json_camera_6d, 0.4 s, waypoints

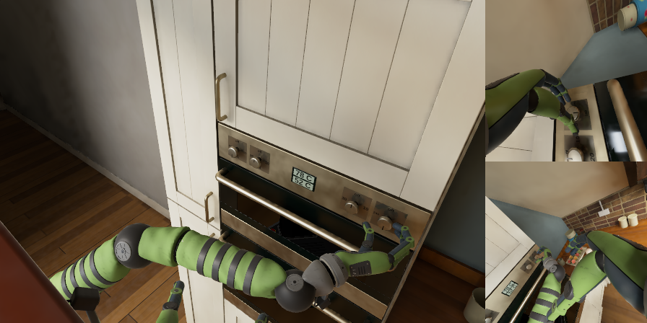R -37 212 512, 40 -13 91, 90 27 -35, 118, tips 15 -28 141, 23 110 144, 6 110 144. L 305 150 769, 50 -50 71, -82 -1 57, 51, tips 15 -7 146, 23 -74 144, 6 -72 144. Camera 2107, 1 -81 -59
{"right": {"position": [-0.037, 0.212, 0.512], "rotation": [0.200, -0.955, -0.221, 0.897, 0.269, -0.352], "gripper": 0.118, "thumb": [0.015, -0.028, 0.141], "index": [0.023, 0.110, 0.144], "middle": [0.006, 0.110, 0.144]}, "left": {"position": [0.305, 0.150, 0.769], "rotation": [0.277, 0.868, 0.412, -0.819, -0.012, 0.574], "gripper": 0.051, "thumb": [0.015, -0.007, 0.146], "index": [0.023, -0.074, 0.144], "middle": [0.006, -0.072, 0.144]}}

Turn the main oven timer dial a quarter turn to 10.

{"right": {"position": [-0.037, 0.213, 0.512], "rotation": [0.199, -0.955, -0.221, 0.896, 0.268, -0.353], "gripper": 0.118, "thumb": [0.015, -0.028, 0.141], "index": [0.023, 0.110, 0.144], "middle": [0.006, 0.110, 0.144]}, "left": {"position": [0.255, 0.161, 0.753], "rotation": [0.656, 0.754, -0.022, -0.563, 0.509, 0.651], "gripper": 0.050, "thumb": [0.015, -0.008, 0.147], "index": [0.023, -0.073, 0.144], "middle": [0.006, -0.072, 0.144]}}
